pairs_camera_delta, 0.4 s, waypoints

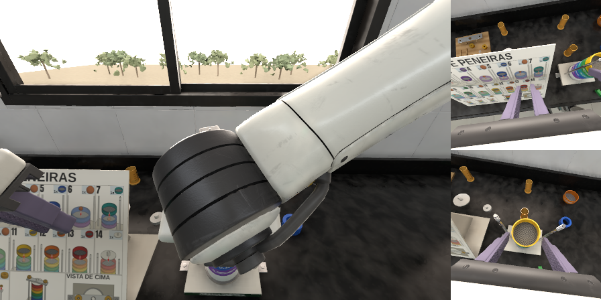R -4 155 333, 1 50 87, 100 1 -1, 89. L -276 119 285, 0 63 78, 100 1 -1, 25. Base. Head -9 30. Camera 1374, 0 -87 -50

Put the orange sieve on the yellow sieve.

R: position x=+40 y=-26 z=-15 rotation rx=-1.3 ry=+3.8 rz=+2.2 grip=+13 | L: position x=+0 y=+0 z=+0 rotation rx=+0.0 ry=+0.3 rz=+0.2 | base forward=+0 left=+0 turn_left=+0.0 | head pan=+0.0 tilt=+0.1
